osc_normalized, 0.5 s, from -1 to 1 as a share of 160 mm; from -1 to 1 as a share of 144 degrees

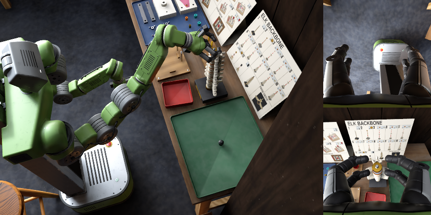R 774 1 1160, 80 0 -60, 0 -100 0, 33, tips 18 -24 131, 18 24 131, -18 25 130, -18 -25 130. L 343 184 715, 0 0 -100, 0 -100 0, 126, tips 18 74 147, 18 -74 147, -18 -74 147, -18 74 147. Base. Camera 401 -746 2196, 7 47 -88, 96 -28 -7

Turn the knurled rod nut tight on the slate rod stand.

[-0.479, 0.020, 0.240, 0.000, 0.000, 0.000, 0.49, 0.000, 0.000, 0.000, 0.000, 0.000, 0.000, 0.000, 0.000, 0.000, 0.000, 0.000, 0.000, 0.000, 0.000, 0.000, 0.000, 0.000, 0.000, -1.00, 0.000, 0.000, 0.000, 0.000, 0.000, 0.000, 0.000, 0.000, 0.000, 0.000, 0.000, 0.000, 0.000, 0.000, 0.000]
